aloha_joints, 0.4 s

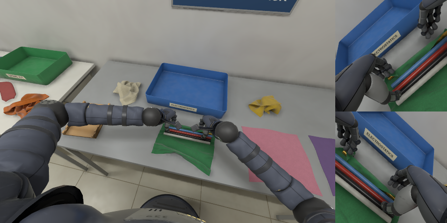R joints 23 31 -47 114 13 -74 50, 490 -99 48, 3 9 -100, 99 11 4, 43, tips 15 16 125, 21 74 125, 4 75 125, -12 74 122, -28 76 109. L joints 60 38 -93 109 25 -58 74, 498 62 42, 0 -9 -100, -96 28 -2, 44, tips 15 -16 125, 21 -75 126, 4 -74 126, -13 -74 122, -28 -76 109. Torso joints 787. Base. Head 10 52. Camera 124 13 642, 60 11 -79, 17 -98 0
[1.055, 0.663, -1.616, 1.910, 0.441, -1.011, 1.289, 0.46, 0.015, -0.016, 0.125, 0.021, -0.075, 0.126, 0.004, -0.074, 0.126, -0.013, -0.074, 0.122, -0.028, -0.076, 0.109, 0.398, 0.546, -0.828, 1.998, 0.227, -1.293, 0.869, 0.45, 0.015, 0.016, 0.125, 0.021, 0.074, 0.125, 0.004, 0.075, 0.125, -0.012, 0.074, 0.122, -0.028, 0.076, 0.109, 0.787, 0.000, 0.000, 0.000, 0.175, 0.909]

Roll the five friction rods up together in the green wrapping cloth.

[1.084, 0.601, -1.627, 1.802, 0.472, -0.966, 1.268, 0.30, 0.015, -0.024, 0.125, 0.021, -0.067, 0.126, 0.004, -0.068, 0.126, -0.013, -0.068, 0.122, -0.028, -0.071, 0.109, 0.435, 0.510, -0.829, 1.916, 0.233, -1.257, 0.846, 0.30, 0.015, 0.024, 0.125, 0.021, 0.068, 0.125, 0.004, 0.069, 0.125, -0.012, 0.069, 0.122, -0.028, 0.071, 0.109, 0.788, 0.000, 0.000, 0.000, 0.177, 0.909]
